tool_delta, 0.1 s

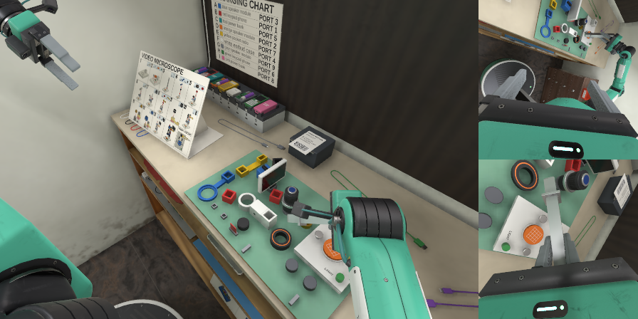R 198 496 327, 9 82 56, 5 -57 82, 20. L -383 245 552, 61 76 -22, 57 -62 -54, 110. Camera 651, -2 68 73, 100 3 0

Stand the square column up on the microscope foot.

R472525498499481466480 L500500500500500500500
